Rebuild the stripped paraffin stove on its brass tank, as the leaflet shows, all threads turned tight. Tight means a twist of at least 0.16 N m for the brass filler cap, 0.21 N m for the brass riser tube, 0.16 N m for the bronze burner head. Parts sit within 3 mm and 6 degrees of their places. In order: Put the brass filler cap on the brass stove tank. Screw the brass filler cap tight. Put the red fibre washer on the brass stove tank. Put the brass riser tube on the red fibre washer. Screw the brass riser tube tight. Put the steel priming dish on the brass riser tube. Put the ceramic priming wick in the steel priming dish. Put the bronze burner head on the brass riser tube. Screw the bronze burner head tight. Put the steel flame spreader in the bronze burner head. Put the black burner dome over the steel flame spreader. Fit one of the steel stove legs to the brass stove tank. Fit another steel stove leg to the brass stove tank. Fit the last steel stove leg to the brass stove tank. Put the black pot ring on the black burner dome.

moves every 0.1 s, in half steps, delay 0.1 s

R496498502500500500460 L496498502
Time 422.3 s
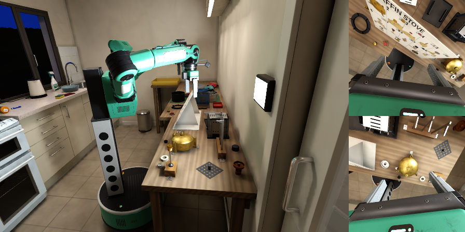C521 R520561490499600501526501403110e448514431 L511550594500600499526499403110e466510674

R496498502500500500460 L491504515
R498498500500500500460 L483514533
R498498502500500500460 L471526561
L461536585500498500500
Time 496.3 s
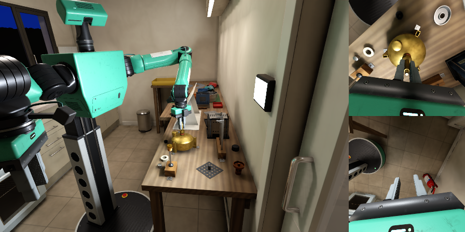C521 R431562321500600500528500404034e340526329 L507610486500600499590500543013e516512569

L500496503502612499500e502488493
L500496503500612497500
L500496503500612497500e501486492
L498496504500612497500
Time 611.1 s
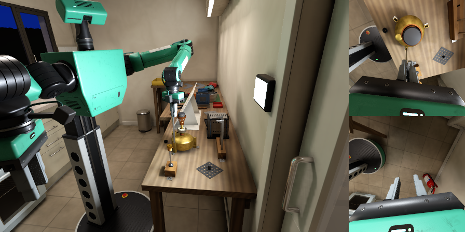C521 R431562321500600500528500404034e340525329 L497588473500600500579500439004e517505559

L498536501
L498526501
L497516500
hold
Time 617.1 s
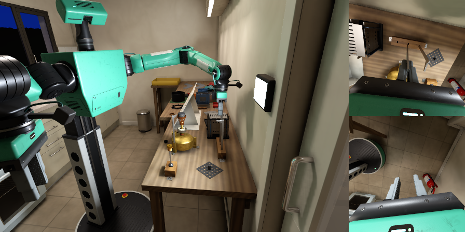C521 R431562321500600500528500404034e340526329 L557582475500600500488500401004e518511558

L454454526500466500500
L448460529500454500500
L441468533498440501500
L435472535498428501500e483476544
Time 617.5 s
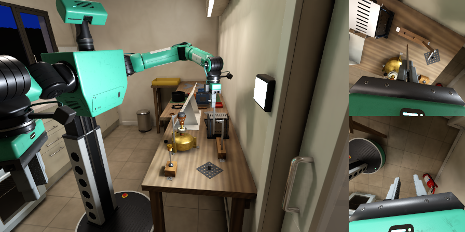C521 R431562321500600500528500404034e340526329 L546574480500600500522500402004e515506568

L435474538500422500500e481474543
L435476538500420500500e480480544
L434478536498420501500e478482542
L434478536498420501500
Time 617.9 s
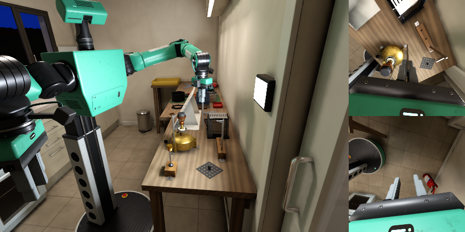C521 R431562321500600500528500404034e340526329 L531569488500600499573499431004e511501578

L434476536501420502500
L435478538501420502500
L435478538500420500500
L434480536498422501500e475488538
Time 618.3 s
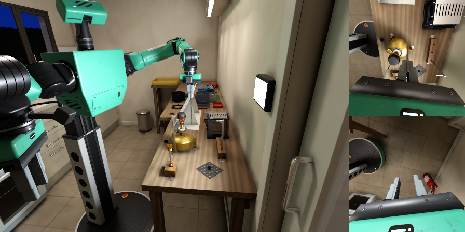C521 R431562321500600500528500404034e340525329 L517565495500600499599500484004e505498587

L437486534498430501500e475484532
L444494530501440502500
L450502528501452502500
L457512524500466500500
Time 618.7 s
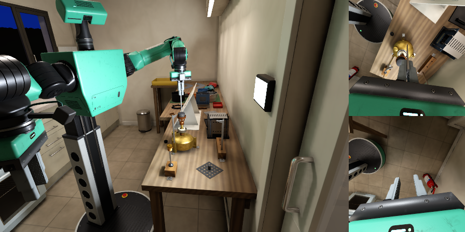C521 R431562321500600500528500404034e340525329 L505563501500600499596500529004e501496593

L469526519500480500500
L478536514
L488536508
L495526504
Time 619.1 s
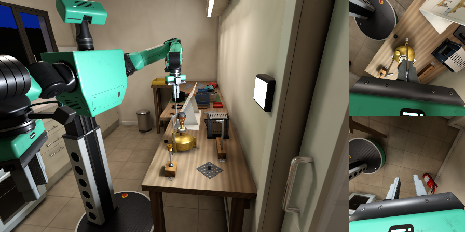C521 R431562321500600500528500404034e340525329 L500569504500600500593500538004e500499595

L497512503
hold
hold
L500498503
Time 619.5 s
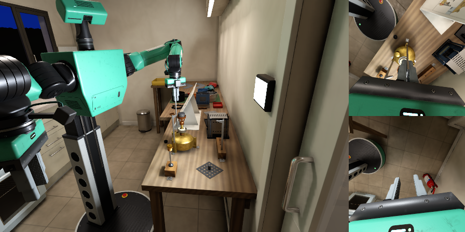C521 R431562321500600500528500404034e340525329 L500572504500600500593501537004e500500595

hold
L500508500
L500524494
L501534492e514504483
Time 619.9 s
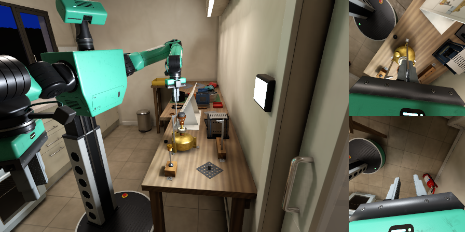C521 R431562321500600500528500404034e340525329 L500575503500600500593500537004e502501594

L502534490
L500526494
L499522498
L498518501
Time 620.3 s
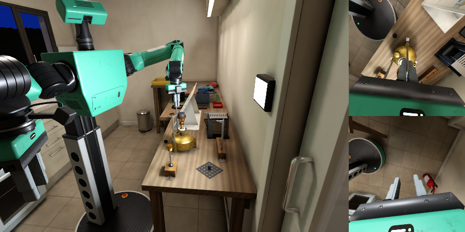C521 R431562320500600500528500404034e340525329 L501581501500600500593500537004e504502592

L498514501
L498508501
hold
hold
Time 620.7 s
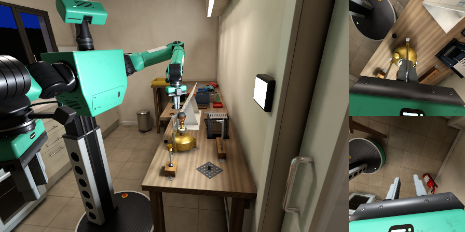C521 R431562321500600500528500404034e340525329 L501583501500600500593500537004e504504591

hold
L497518503
L497538503
L498542501
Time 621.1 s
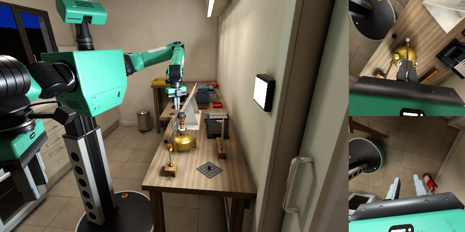C521 R431562321500600500528500404034e340525329 L501588501500600500593500537004e505506590

L498534501
L498526501
L497516503e505502493
L497506503
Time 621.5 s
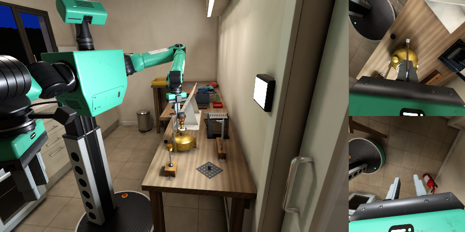C521 R431562321500600500528500404034e340525329 L501594501500600500593500537004e507508589

L498500501
hold
hold
L497498503500500500516
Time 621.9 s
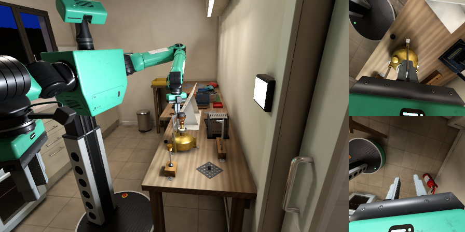C521 R431562321500600500528500404034e340525329 L501594501500600500593500537004e507508588

hold
hold
L500500503
L500488503
